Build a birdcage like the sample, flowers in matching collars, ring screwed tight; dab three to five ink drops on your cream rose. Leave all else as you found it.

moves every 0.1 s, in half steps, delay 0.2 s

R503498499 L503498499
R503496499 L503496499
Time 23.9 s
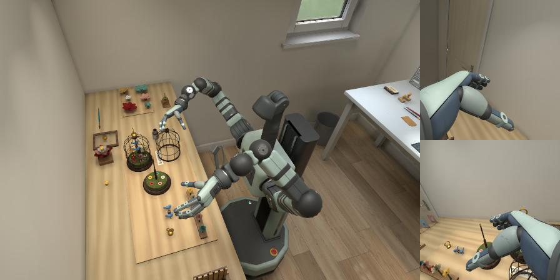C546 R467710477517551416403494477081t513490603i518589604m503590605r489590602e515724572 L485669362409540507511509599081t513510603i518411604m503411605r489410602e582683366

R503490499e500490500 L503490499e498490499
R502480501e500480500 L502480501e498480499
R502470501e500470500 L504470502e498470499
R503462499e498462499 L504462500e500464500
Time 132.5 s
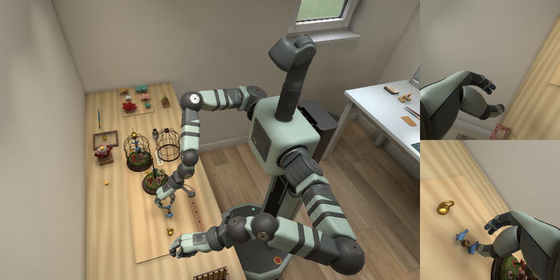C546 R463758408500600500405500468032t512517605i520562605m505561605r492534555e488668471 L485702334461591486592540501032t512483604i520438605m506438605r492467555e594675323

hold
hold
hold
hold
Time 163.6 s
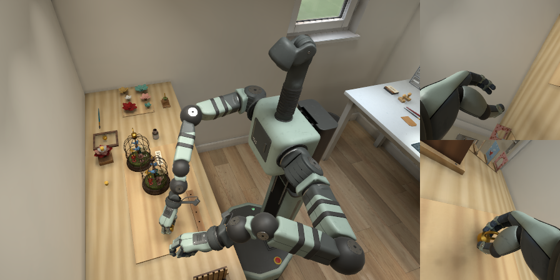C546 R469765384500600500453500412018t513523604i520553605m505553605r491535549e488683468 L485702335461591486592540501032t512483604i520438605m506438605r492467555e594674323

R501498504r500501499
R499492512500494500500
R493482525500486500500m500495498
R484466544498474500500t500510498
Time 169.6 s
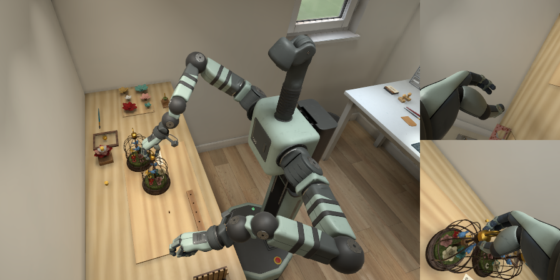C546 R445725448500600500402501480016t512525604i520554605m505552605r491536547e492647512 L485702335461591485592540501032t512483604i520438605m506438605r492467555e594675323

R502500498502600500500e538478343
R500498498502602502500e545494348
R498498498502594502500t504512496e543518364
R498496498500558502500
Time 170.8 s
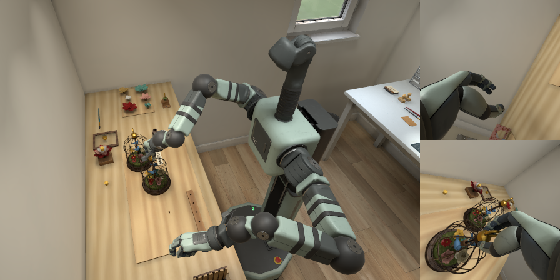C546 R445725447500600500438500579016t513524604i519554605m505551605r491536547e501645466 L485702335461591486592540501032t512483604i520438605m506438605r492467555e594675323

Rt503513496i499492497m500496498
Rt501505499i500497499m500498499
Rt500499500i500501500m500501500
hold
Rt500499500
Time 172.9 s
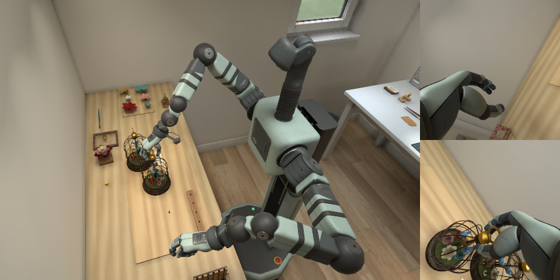C546 R446724447500600501414500449031t513517604i519560605m505561605r491534555e501634504 L485702335461591486592540501032t512483604i520438605m506438605r492467555e594675323

R500500504500388500500
R498500504500388500500
R498500502500390500500
R500502502500390500500
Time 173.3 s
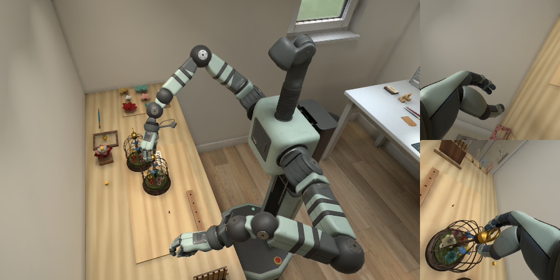C546 R445724448500600500480500402031t513517604i519560605m505561605r491534555e497641514 L485702335461591485592540501032t512483604i520438605m506438605r492467555e594675323

R502500500500390500500
R504500500500390500500
R506500501500390498500
R506500501500394498500
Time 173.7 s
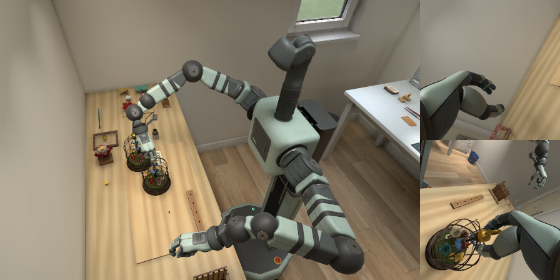C546 R444724448499600500558500419031t513517604i519560605m505561605r491534555e489652502 L485702335461591486592540501032t512483604i520438605m506438605r492467555e594675323

R506498501500432500500
R506498503500476500500
hold
R503498506
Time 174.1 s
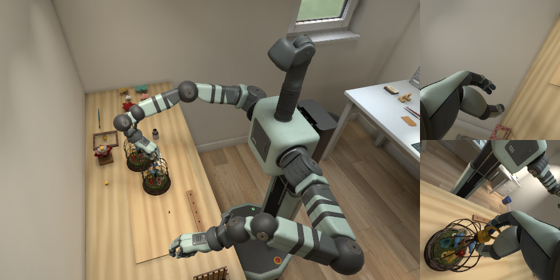C546 R445725447500600499595500468031t513517604i519560605m505561605r491534555e484667488 L485703334461591486592540501032t512483604i520438605m506438605r492467555e594675323

hold
hold
hold
R504498502
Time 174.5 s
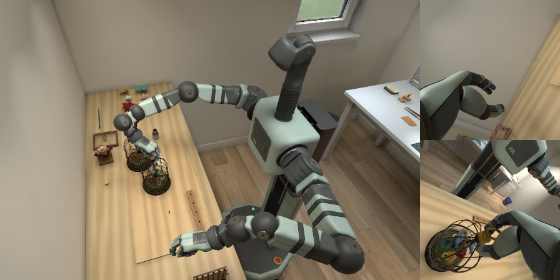C546 R445725447500600499595500468031t513517604i519560605m505561605r491534555e484667487 L485702335461591485592540501032t512483604i520438605m506438605r492467555e594675323

Rt500503500i500498500m500497500
Rt500505500i500496500m500496500
Rm500496500
Rt500504500i501496500m500496500
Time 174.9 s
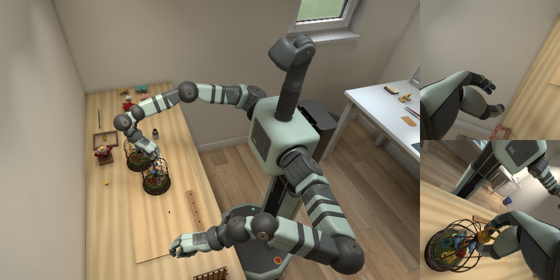C546 R445725447500600499595500467028t513519604i519559605m505560605r491534555e484667487 L485702335461591486592540501032t512483604i520438605m506438605r492467555e594675323

Rt500504500i500496500m500496500
Rt500504500i500501500m500496500
Rt500505499i499498499m500498499
Rt501512496i499494498m500496498r500500498
Rt501513496i499493498m499495498
Rt501511497r500500497
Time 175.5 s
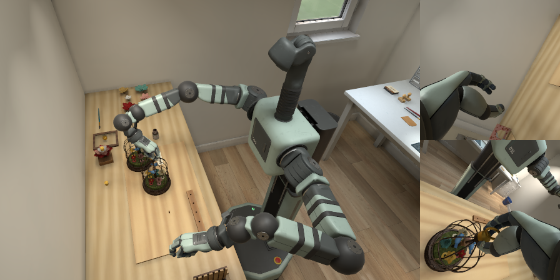C546 R445725447500600499595500467019t512524604i520556605m506555605r491534555e484667487 L485702335461591486592540501032t512483604i520438605m506438605r492467555e594675323

R503500504500520500500t502511497i499492499m500494498
R503502504500562500500r500500498
R505504507500596500500r500500498
R505504507500608500500t502514496i499492498m500494498r500500498
R505502507500610500500t503516494i499492497m499493497r500500498e531434574
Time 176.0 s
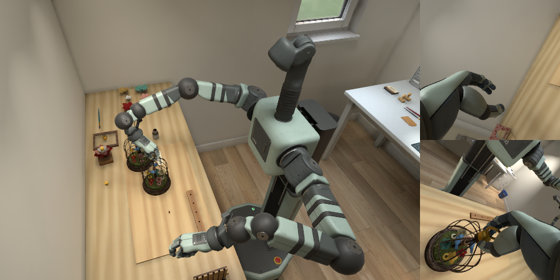C546 R445725447500600500586500449017t512525604i520555605m505554605r491534552e485663492 L485702335461591486592540501032t512483604i520438605m506438605r492467555e594675323

R505502505500610500500t504518494i499491497m499492497r500501498
R505502505500610500500r500501498
R506502503500610500500r500501498
R506502503502610500500
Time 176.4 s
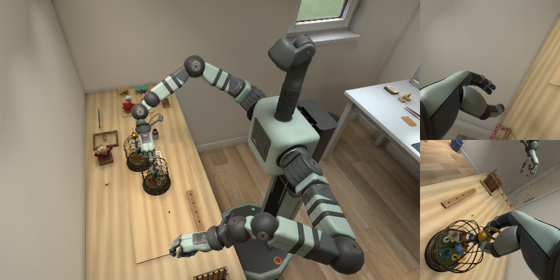C546 R445725448500600500522500402017t511525604i520554605m505554604r491534549e492647508 L485702335461591486592540501032t512483604i520438605m506438605r492467555e594675323

R506500501502608500500e523468497
R506500501500608500500
R506502501500608500500
R506502499502610500500t505517494r500501499
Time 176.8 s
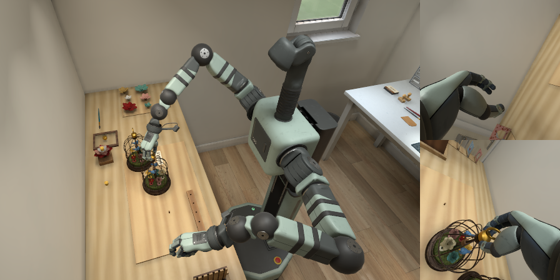C546 R445725448500600500443500418017t511525604i520555605m505554605r491535548e499638513 L485702335461591486592540501032t512483604i520438605m506438605r492467555e594675323

R504500497502610498500
R504500497500610500500
R502500496500610500500
R500500496502610500500
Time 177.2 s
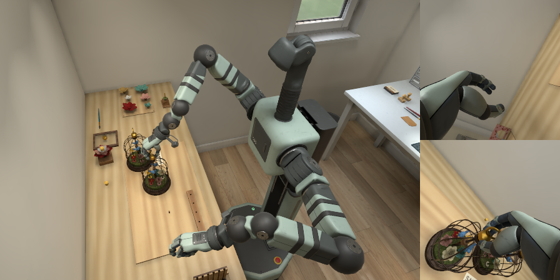C546 R446725448500600501401500484016t512526604i520555605m505554605r491536547e502633495 L485702335461591485592540501032t512483604i520438605m506438605r492467555e594675323

R498500498502610500500
R498500498500590502500t502510497i499494498m500496498
R500500498500548500500t500501500i500499500m500499500
Rt501500500i500501500m500501500
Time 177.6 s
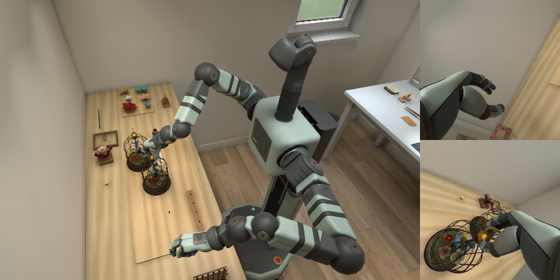C546 R446725448500600501421500561016t512525604i520555605m505553604r491536547e502640471 L486702335461591486592540501032t512483604i520438605m506438605r492467555e594675323

Rt501500500i500502500m500501500
Rm500501500
R502502498t501501499i500502500m500502500
Rt501497499i500505500m500504500
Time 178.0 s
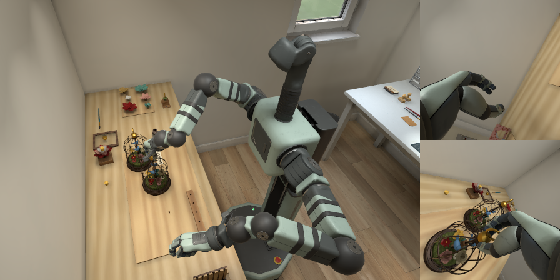C546 R446725447500600501436500577021t511522604i520556605m505555605r491536547e502644466 L485702335461591486592540500032t512483604i520438605m506438605r492467555e593675323

Rt502495500i500504500m500505500r500499504
hold
Rt500498501r500499504
R503498504498480500500m501501500r500499504
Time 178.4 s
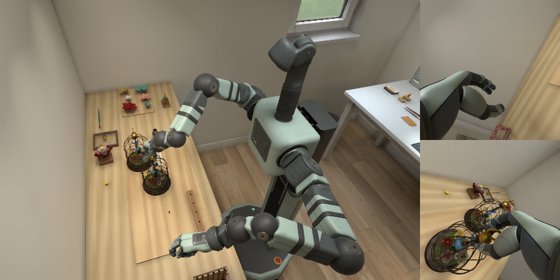C546 R445725447500600501436500576027t512520604i520560605m505559605r491536547e502644466 L485702335461591486592540501032t512483604i520438605m506438605r492467555e594675323

R504496502498436500500r500499504
R505494505500404500500r500499504
R507494505498394500500e497456604
R505498507498392500500e490474616
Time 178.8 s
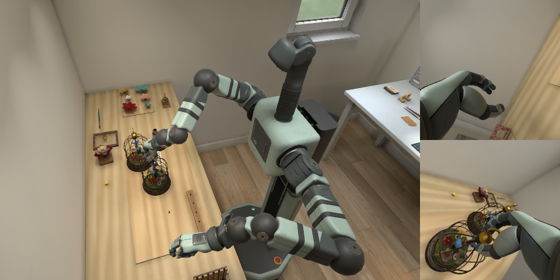C546 R445725447501600501421500561031t513518605i520561605m505561605r491534553e502639471 L485702334461591486592540501032t512483604i520438605m506438605r492467555e594675323

R501500504498392500500
R500500504498392500500
R500498504498392500500
R499500506500390500500
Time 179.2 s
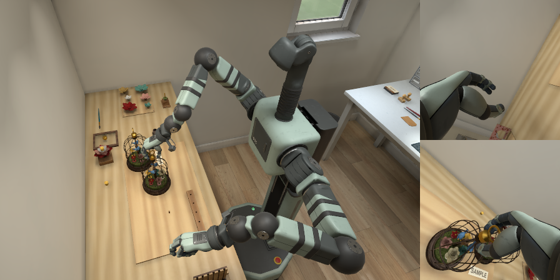C546 R446725447500600501401500485031t512518605i520561605m506561605r491534556e502632495 L485702335460591485592540500032t512483604i520438605m506438605r492467555e594675323

R499500506500390500500
R498500504500390500500
R498500504498390500500
R500500502498390500500
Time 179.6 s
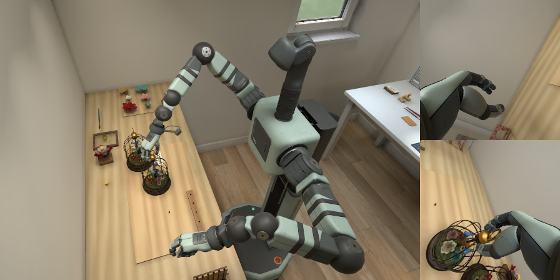C546 R446724448500600501443501418031t512518605i520561605m506561605r491534556e499638513 L485702335461591486592540501032t512483604i520438605m506438605r492467555e594675323

R500500502500390500500
R502500502500390500500
R504500500500390500500
R504500500500392500500
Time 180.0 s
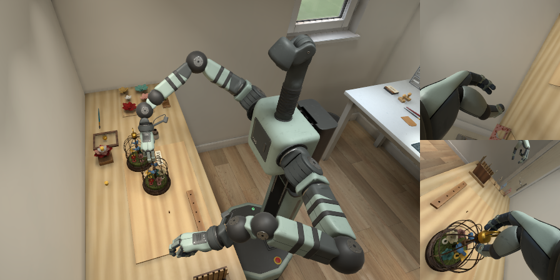C546 R445724448500600500522500402031t512518605i520561605m506561605r491534556e492647508 L485702335461591485592540501032t512483604i520438605m506438605r492467555e594675323

R504500500500392500500
R506498501500412500500
R506498503500456498500
R503498504502488500500
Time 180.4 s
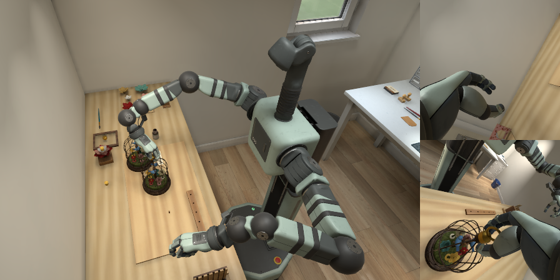C546 R445725447499600499586500450031t512518605i520561605m506561605r491534556e485662492 L485702335461591486592540501032t512483604i520438605m506438605r492467555e594675323

hold
R503498504500502500500
R504498502t500504500i500497500m500497500
Rt500506500i500496500m500496500
